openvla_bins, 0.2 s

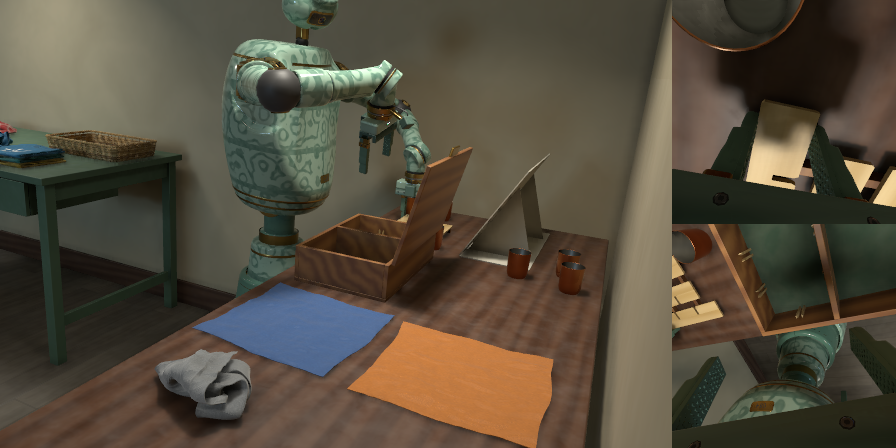R 100 -164 1470, -5 82 56, -54 45 -71, 110. L 252 -24 1938, -6 96 28, 90 17 -40, 44. Base. Camera 516, 7 -96 -28

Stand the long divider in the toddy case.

135 129 141 103 118 127 255 128 128 128 128 128 128 87 128 128 128
